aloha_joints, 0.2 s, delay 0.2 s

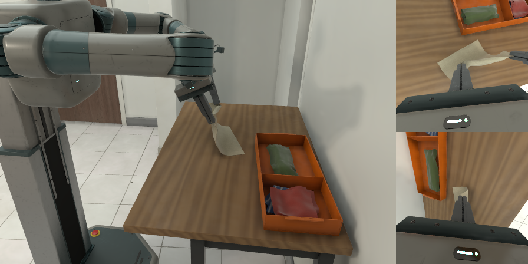R joints 90 3 -104 114 59 -81 26, 519 124 158, 41 13 -90, -91 1 -42, 2. L joints 69 73 -81 129 -110 62 53, 523 316 157, 34 -26 -90, -13 -96 23, 2. Torso joints 779. Base. Camera 615 -899 625, -12 88 -45, 99 14 -1
[1.211, 1.279, -1.407, 2.254, -1.922, 1.076, 0.933, 0.02, 1.578, 0.048, -1.808, 1.989, 1.022, -1.406, 0.448, 0.01, 0.779, 0.000, 0.000, 0.000]

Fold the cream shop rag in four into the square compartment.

[1.159, 1.330, -1.424, 2.334, -1.920, 1.083, 0.968, 0.00, 1.529, 0.018, -1.820, 2.058, 1.015, -1.449, 0.538, 0.00, 0.779, 0.000, 0.000, 0.000]
